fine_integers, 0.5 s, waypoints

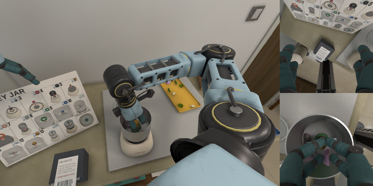R 312 -252 212, -7 -19 -98, -95 32 0, 0, tips 18 -8 131, 19 5 131, -19 13 131, -19 -13 131. L 578 1 380, 0 0 -100, 0 -100 0, 112, tips 19 66 131, 19 -66 131, -19 -66 131, -19 66 131. Base. Head -46 46. Camera 110 -60 658, 47 -50 -72, -72 -69 0
31221,-25201,21168,17295,-24184,1720,0,1831,-814,13066,1857,500,13070,-1857,1316,13094,-1857,-1299,13094,57756,53,38042,-31393,-6,39,11170,1857,6609,13105,1857,-6610,13103,-1857,-6610,13103,-1857,6612,13102,0,0,0,-8098,8072

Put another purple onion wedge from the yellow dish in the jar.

31255,-25202,21195,17294,-24180,1718,2402,1832,-1992,13072,1857,1975,13105,-1857,1881,13102,-1857,-1924,13098,57739,32,38047,-31403,-3,14,11170,1857,6609,13105,1857,-6610,13103,-1857,-6610,13103,-1857,6612,13102,-4,6,-3,-8103,8072
